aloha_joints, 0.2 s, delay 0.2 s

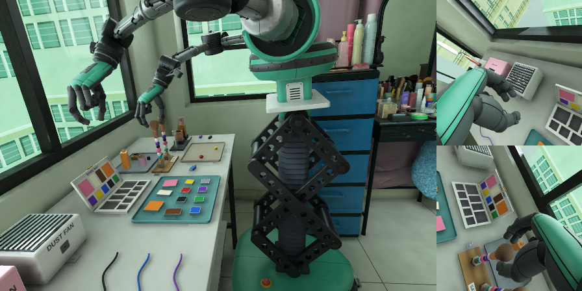R joints 92 21 -102 97 62 -49 42, 483 82 194, 0 -2 -100, 70 71 -1, 41, tips 15 19 124, 24 75 126, 6 75 125, -10 41 65, -21 39 59. L joints 118 66 -117 108 -119 90 -78, 500 378 287, 1 0 -100, -50 -87 -1, 24, tips 15 -27 125, 24 -67 126, 6 -67 125, -10 -40 66, -21 -39 60. Torso joints 303. Base. Camera 59 938 414, 20 -92 -34, -98 -18 -8
[2.065, 1.156, -2.051, 1.892, -2.078, 1.562, -1.356, 0.25, 0.015, -0.027, 0.125, 0.024, -0.067, 0.126, 0.006, -0.067, 0.125, -0.010, -0.040, 0.066, -0.021, -0.039, 0.060, 1.609, 0.374, -1.774, 1.689, 1.089, -0.854, 0.727, 0.43, 0.015, 0.019, 0.124, 0.024, 0.075, 0.126, 0.006, 0.075, 0.125, -0.010, 0.041, 0.065, -0.021, 0.039, 0.059, 0.303, 0.000, 0.000, 0.000]

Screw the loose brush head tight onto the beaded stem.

[2.065, 1.156, -2.050, 1.891, -2.078, 1.562, -1.357, 0.26, 0.015, -0.027, 0.125, 0.024, -0.067, 0.126, 0.006, -0.067, 0.125, -0.010, -0.040, 0.065, -0.021, -0.039, 0.060, 1.515, 0.353, -1.647, 1.435, 1.739, -0.860, -0.460, 0.43, 0.015, 0.019, 0.124, 0.024, 0.076, 0.126, 0.006, 0.074, 0.125, -0.010, 0.040, 0.065, -0.021, 0.039, 0.060, 0.303, 0.000, 0.000, 0.000]
